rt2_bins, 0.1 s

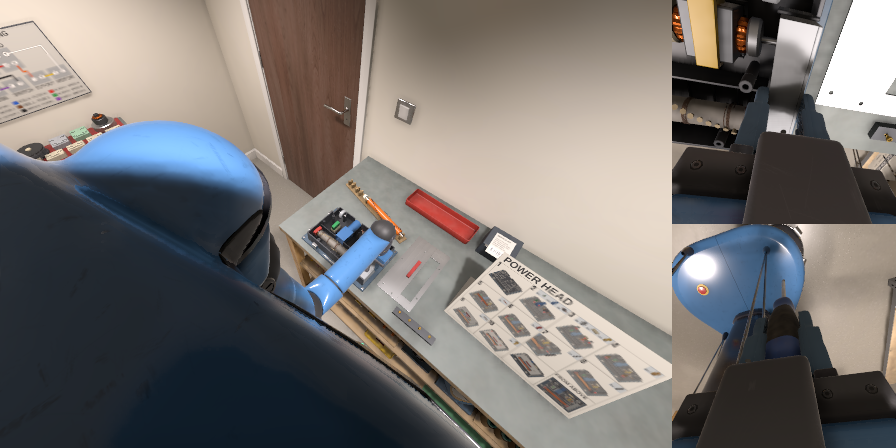R 139 -220 798, 0 0 -100, -9 -100 0, 30. L 455 215 891, 0 0 -100, 1 -100 0, 30. Base. Head 44 56. Camera 81 49 1728, 40 39 -83, 69 -72 0

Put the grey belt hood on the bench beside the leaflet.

0 128 128 128 128 128 128 255 128 128 133 128 128 128 255 128 128 128 128 128
